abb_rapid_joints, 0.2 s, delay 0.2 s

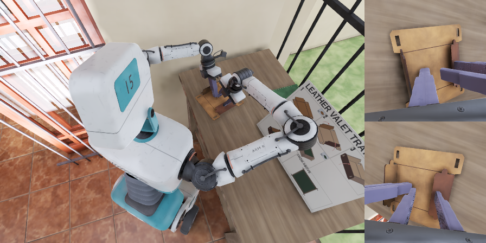R joints 121 44 -118 108 -69 60 -94, 477 -138 36, 16 28 -95, -48 -82 -32, 44. L joints 98 1 -100 54 125 -78 18, 507 -86 15, -20 -36 -91, -46 -79 41, 0. Torso joints 218. Base. Camera -119 -296 896, 40 29 -87, 47 -88 -7
T_ROB_R: MoveAbsJ [120.8,44.0,-118.5,107.6,-69.2,59.8,-94.3], vmax, fine, tool0;
T_ROB_R: g_MoveTo 44.1;
T_ROB_L: MoveAbsJ [97.9,1.2,-99.8,53.7,124.7,-78.4,18.4], vmax, fine, tool0;
T_ROB_L: g_MoveTo 0.0;
Set_torso [217.9];
Set_base [0.0,0.0,0.0];

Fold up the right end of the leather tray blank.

T_ROB_R: MoveAbsJ [124.1,49.9,-117.3,110.1,-67.6,64.1,-96.7], vmax, fine, tool0;
T_ROB_L: MoveAbsJ [96.6,0.5,-100.5,53.1,124.2,-77.7,18.0], vmax, fine, tool0;
Set_torso [217.0];
